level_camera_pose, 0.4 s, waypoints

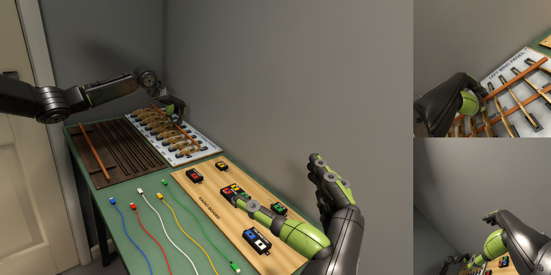R 112 196 252, -45 -7 89, 87 -26 42, 96, tips 15 -12 123, 21 106 124, 4 106 125, -13 107 122, -28 104 102. L -83 443 890, 2 100 4, -83 4 -56, 4, tips 15 -36 125, 24 -55 126, 6 -55 126, -10 -40 60, -21 -39 55. Base. Camera 484, 4 49 87, 100 -9 0
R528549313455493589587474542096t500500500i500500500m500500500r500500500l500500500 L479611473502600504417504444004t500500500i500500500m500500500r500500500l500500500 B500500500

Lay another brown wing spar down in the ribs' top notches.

L479611473500600502417502444000t501491498i499504498m500504499r500500499l501500500
